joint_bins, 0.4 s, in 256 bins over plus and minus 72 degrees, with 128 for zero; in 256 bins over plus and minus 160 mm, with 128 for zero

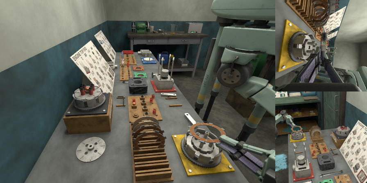R joints -91 65 74 103 -147 -102 -18, 548 101 119, -22 -95 -24, -6 -23 97, 3. Torso joints 594. Base. Camera 903 116 431, -58 -64 -51, -75 67 1

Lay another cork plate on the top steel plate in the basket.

128 127 129 128 129 128 129 0 128 128 128 128
